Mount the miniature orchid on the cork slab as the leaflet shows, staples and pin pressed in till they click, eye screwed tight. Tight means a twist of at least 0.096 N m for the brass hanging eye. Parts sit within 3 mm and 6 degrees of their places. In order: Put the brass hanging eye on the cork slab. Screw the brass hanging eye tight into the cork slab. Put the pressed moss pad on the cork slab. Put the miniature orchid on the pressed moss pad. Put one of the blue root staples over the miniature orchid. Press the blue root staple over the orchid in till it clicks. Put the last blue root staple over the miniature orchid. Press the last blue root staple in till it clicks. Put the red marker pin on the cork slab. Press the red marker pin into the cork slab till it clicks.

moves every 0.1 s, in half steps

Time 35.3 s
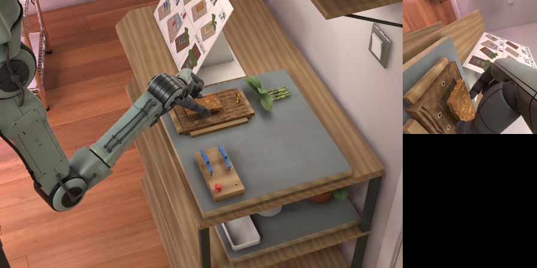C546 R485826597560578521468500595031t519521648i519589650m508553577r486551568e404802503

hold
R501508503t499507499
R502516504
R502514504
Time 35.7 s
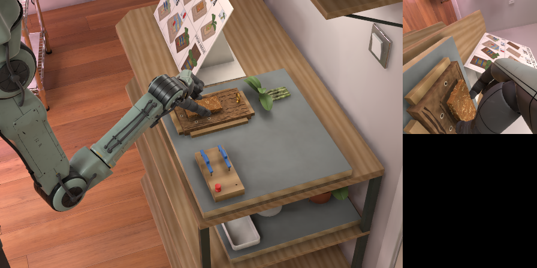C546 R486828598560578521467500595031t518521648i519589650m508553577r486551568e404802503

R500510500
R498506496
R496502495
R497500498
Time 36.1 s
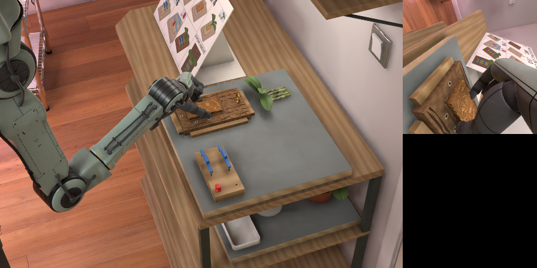C546 R485829597560578521467500595031t518521648i519589650m508553577r486551568e403802502

R500502500
hold
hold
hold
R500500500499500502500t500504500i500496500
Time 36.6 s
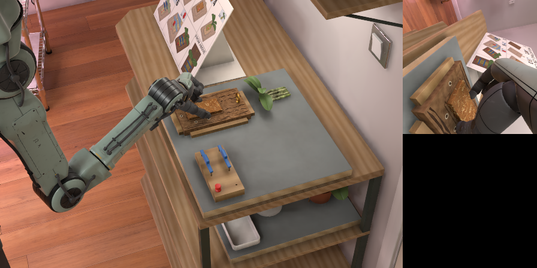C546 R485829597560578521467500594031t518521648i519589650m508553577r486551568e403802502

Rt500499500i500499500
R500500500499500502500i500501500
hold
Rt500499500i500501500
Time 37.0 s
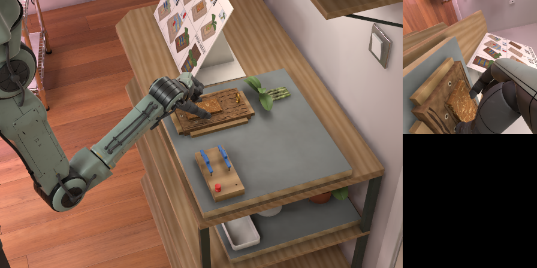C546 R485829597559578520467500594034t518519648i519591650m508553577r486551568e403802503

Ri500502500
R500488500t500495500i500506500m500500501r500500501
R502478501t501495500i501508500m500499506r500498505
R509474504502506504500t501497500i500505500m500500507r500499506
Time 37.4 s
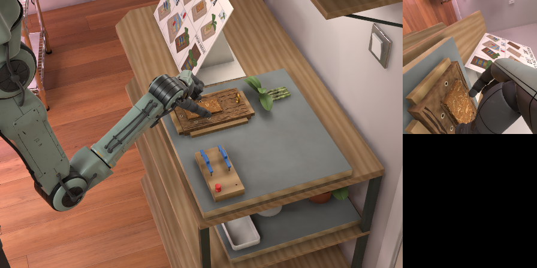C546 R485827597559578520467500594040t518516648i519596650m508553578r486550569e404802503

R517472507504512508500i500501500m500500507r500499507
R532472514509522515500t501500500m500500507r500499507
R546476518512532522500
R555478522512542525500m500500504
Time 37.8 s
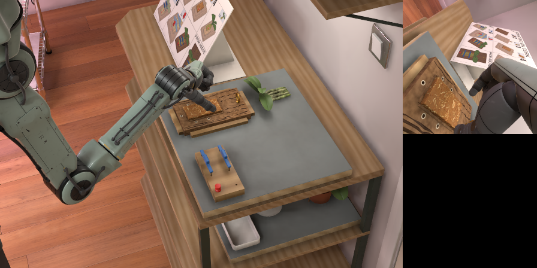C546 R492821600552584516484491598041t519515648i519597650m508552588r486548578e410801508

R558478524512548525500r500500501
R557478526512552525500r500500501
R556482525511554524500
R554484524509554523500
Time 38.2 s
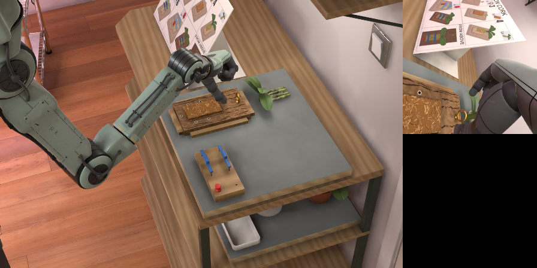C546 R504818605538592505526484595041t519515648i519597650m508553589r486548580e419797517

R556484525506556523500
R558486524503556521500
R558488524501554517500
R556490525498548513500
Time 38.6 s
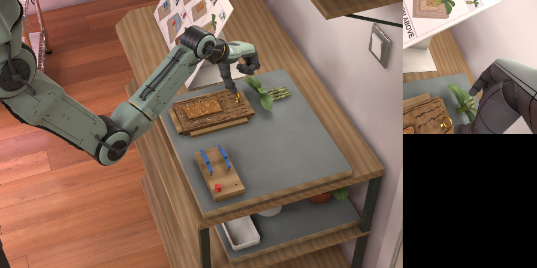C546 R516815610522597495565489575041t519515648i519597650m508553589r486548580e430789530

R551492521498542511500
R539498516498530506500
R528504512498520503500
R513504506497510501500
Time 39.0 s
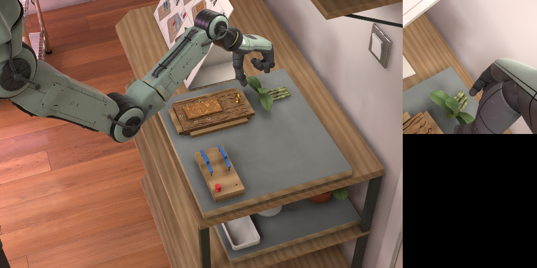C546 R525815614513599489582495557041t519515648i519597650m508553589r486548580e438781539

R503502502
hold
hold
R504512498500496500500t500502500i500498500
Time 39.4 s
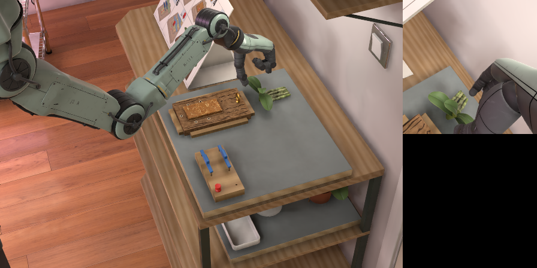C546 R525815614513598489583495556041t519515648i519597650m508553589r486548580e438781540

R508526498500492500500t500505500i500495500
R509538497500492500500t500509500i500491500
R509542497502494501500t500511500i500495500
R508544496500496500500t500504500i500495500
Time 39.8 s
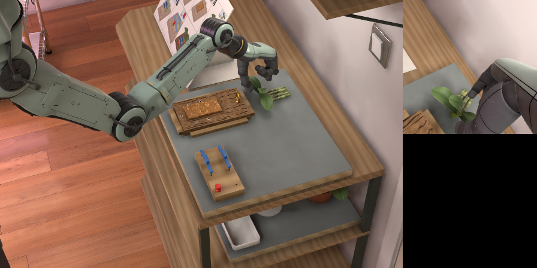C546 R527822614513599489580496560030t519522648i519590650m508553589r486548580e438781538

R506544494t500502500i500495500
R503536495t500498500i500499500
R503524495t501503500i501496500m500500499r500500499
R502512497t501500500i500498500m500500501r501500500
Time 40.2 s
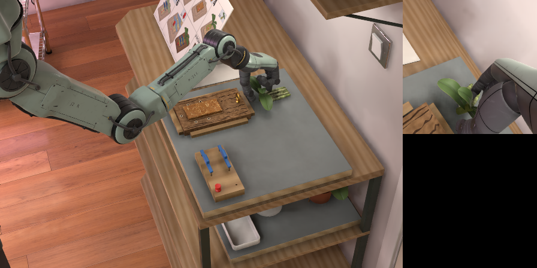C546 R529830613514598489579496561027t519524649i520588650m508553589r486548580e438782537

Ri500499500
Rt500504499i500496499m500499500r500500499
Rt500501500i499500500m499500500r499500500
Ri500498500
Ri500500501r500500501
Rt500503500i501496500
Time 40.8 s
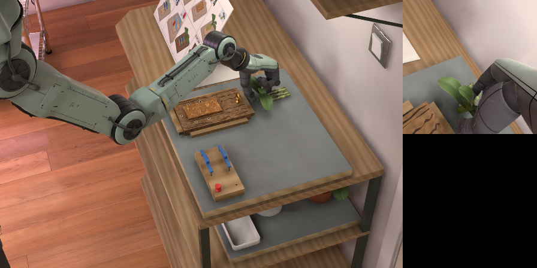C546 R529831613514598489579496561024t520526648i520585650m507552589r486548580e438782537

Rt499504500i500495500
Rt499504500i500494500m501500500
Rt500504500i500495500
Rt500504500i500494500
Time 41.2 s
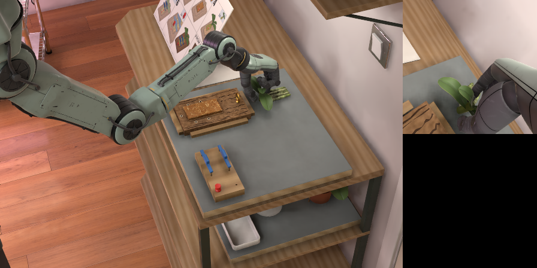C546 R529831613514598489579496561016t519531648i520578650m508552589r487548580e438782537

Ri500494500
Rt500504500i501494500
Rt500504500i501494500
Rt500504500i501494500
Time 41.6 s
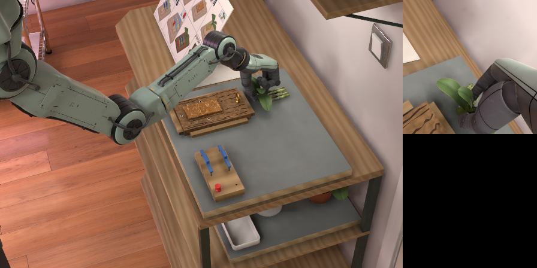C546 R529831613514598489579496561008t520535648i521571651m508552589r487548580e438782537

Rt500504500i501494500
Rt500504500i500497500
Rt500503499i500496498r500500499
Rt500506498i501492497m500500497r500500497
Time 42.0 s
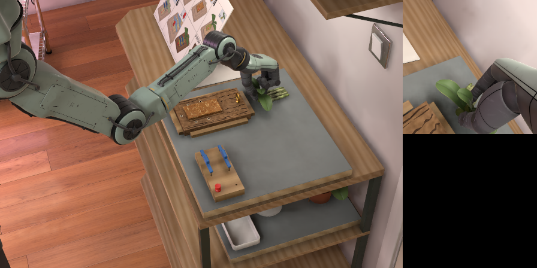C546 R529831613514598489579496561005t520536649i521569650m508552589r487548579e438782537

Rt500507498m500499496r500500496
R500498500t501508498i501492498
R500488500t501506499i501494499m500500496r500500496
R501476498502498501500t501505499i501496499m500500496
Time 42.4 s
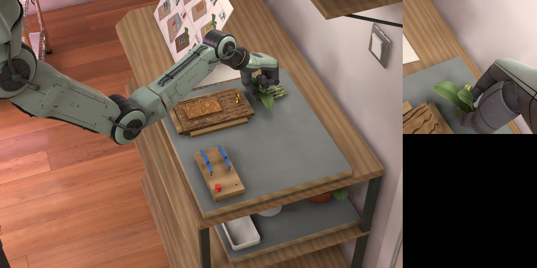C546 R529829613514598489579495561004t519537648i522568651m508552584r487548575e438782537

R502472489502492501500m500500496r500500497
R503472478500486500500m500501497r500501498
R507474461501476503500
R510480442499468504500
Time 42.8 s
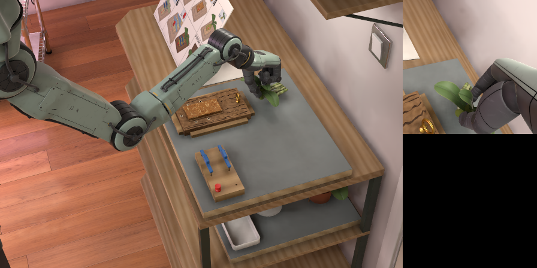C546 R530823606514599492569496572004t519537648i522568650m508553581r487549572e439784533

R511486428501458503500t501505499i500494498r500501499
R513490422502450504500t502507499i501493498m500500499r500501498
R512494420501448506500t502508498i501492497m500501497
R514496421501446503500t502509498i502491497r500501497
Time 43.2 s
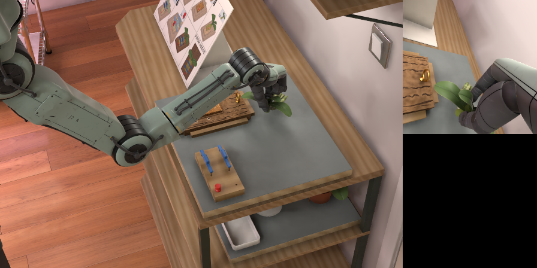C546 R533821589515599498538496592004t519537648i522568650m508554579r487550570e443786522

R514500421501442503500t502510497i502490496m500501497
R514504418501440503500i501490497
R516504415502440501500r500501499
R515508412502438501500m500500499
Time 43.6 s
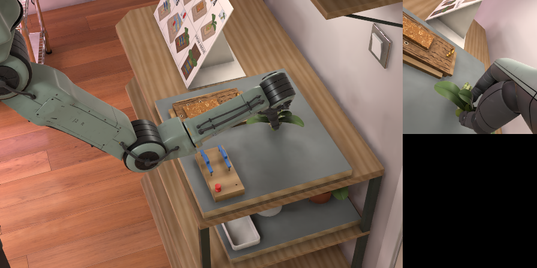C546 R536822572514599505493496600004t519538648i522568650m508554577r487552568e453782514

R514512413500442500500
R514518418501450498500
R510522430501458498500
R506524447498470499500
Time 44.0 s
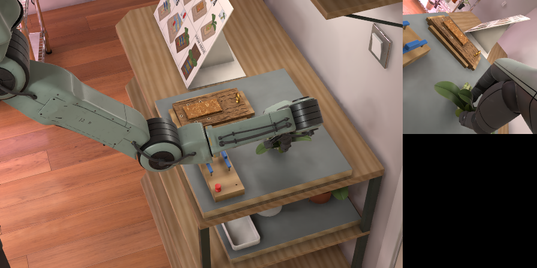C546 R539826555513598512458495591004t519538648i522568650m508554576r487552568e463774508

R505524467498480499500
R503524485498490499500
R501518496498496499500
R498508499t502506499i501493498
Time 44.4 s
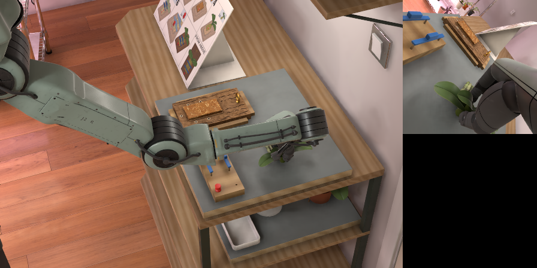C546 R539831552513598512451496587004t520538648i522567650m508554576r487552568e466772506

Rt502504500i501496499m500500501r500499501
Rt501504499m500499503r500499502
Rt501505499r500499503
R502500501499500502500t500503499i500498499m500500501r500500501
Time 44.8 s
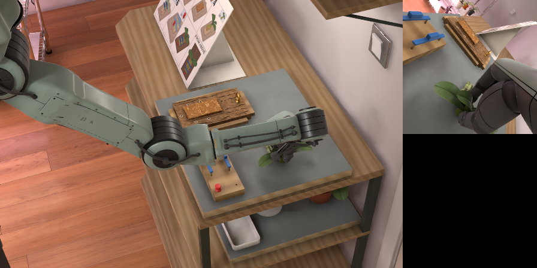C546 R539831552513598512452496587005t520537649i522568651m508553579r487551570e466772506

R502500501498500503500t499500500i499500500m500501498r500501498
Rt500499500m500500498
Ri500501500m500500498
Rt500499500
Rt500499500i500502500
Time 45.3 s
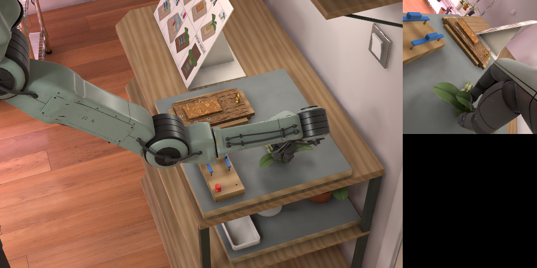C546 R539831552512599511452496587007t520535649i522569651m509554576r487552568e467771507

R500496500t500495500i499505500m500500501r500500501
R498488499t500493500i498511500m500499506r500498505
R497480498t500490500i498514500m500499505r500499506
R495472497t500490500i499514500m499499509r500499506
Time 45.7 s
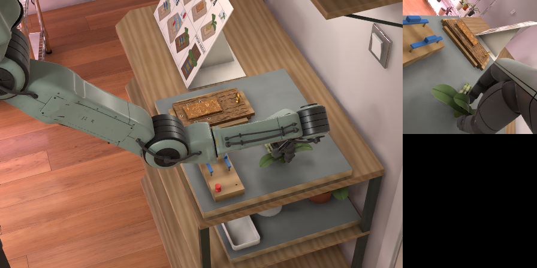C546 R539828552512599511452496587018t519528649i520578651m509553581r487550572e467771507

R496462495t500489500i499512500r500499506
R494456494t500489500i500511500m499500506r500498505
R495460497499506502500t500493500m500500503r500498504
R498474503494518501500t500497500m500500503
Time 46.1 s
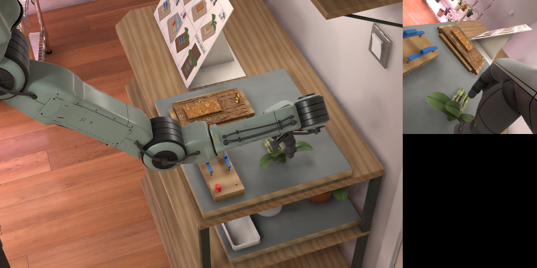C546 R538819551512599511453496588038t519516649i520593651m508552588r487549578e466772506

R499484509490532501500t500501500
R497484512487546498500t500502500r500500501
R497482515484554495500t500502500
R495486518483558493500
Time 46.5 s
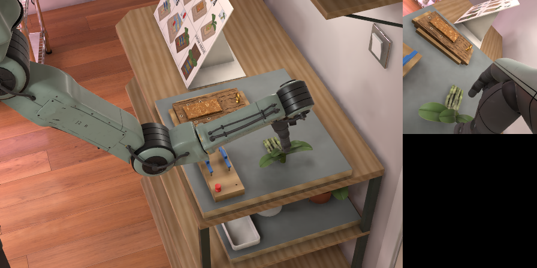C546 R538816552515599496485506599037t519517649i520594651m508552590r487548580e458779508

R496492521483558489500
R496498524483558486500
R497504522484558485500
R497508519484556480500
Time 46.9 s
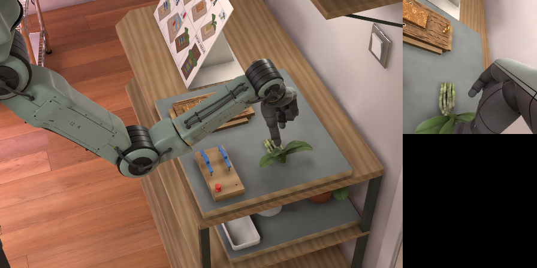C546 R537815556518596476531518594037t519517649i520594651m508552590r487548580e448785513

R496514517485554476500
R497518515484554473500
R497520512485552471500
R498522511485552468500
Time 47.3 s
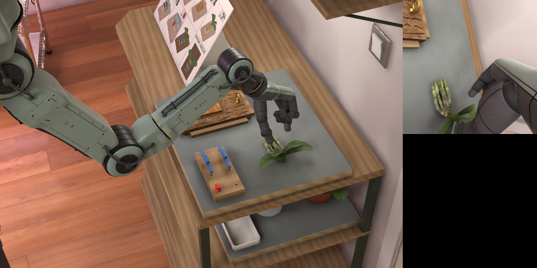C546 R537818559521588458569516570037t519517649i520594651m508552590r487548580e437790519

R499522509485548468500
R498524506485540471500
R499520504489530476500
R499516502492522480500
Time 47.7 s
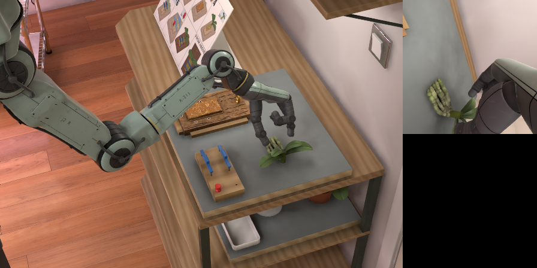C546 R537822559523579444590504543037t519517649i520594651m508552590r487548580e432791524

R499512502494514487500
hold
hold
hold
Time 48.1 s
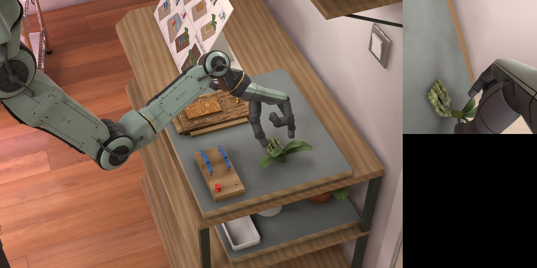C546 R537823559524577441593500537037t519517649i520594651m508552590r487548580e431791525

R504518498
R505534496500498500500
R504544498
R501546498500498500500
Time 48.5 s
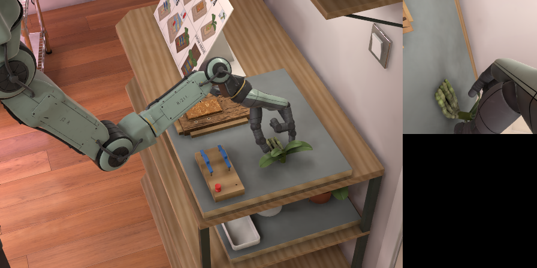C546 R537829559525577441592500538037t519517649i520594651m508552590r487548580e430791524

R500538500
R500528500
hold
R498506499
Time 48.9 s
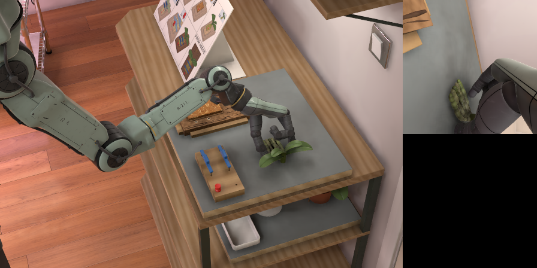C546 R537835559525576441592500539037t519517649i519594650m508552590r487548580e430792524

hold
Ri500501499
Rt501502500i500497500
Rt501505500i500494500
Ri500495500
Ri501494500
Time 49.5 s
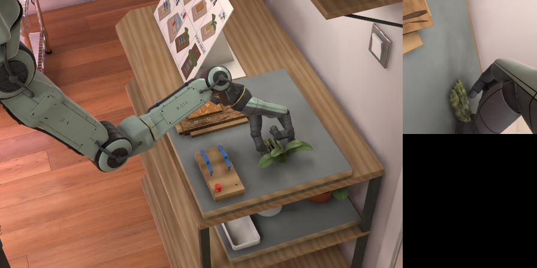C546 R537835559525577441592500539033t518520649i519592650m508552589r487548580e430792524

Rt502505500i501493500
hold
R498506499t502505500i501493500
Rt502505500i501493500
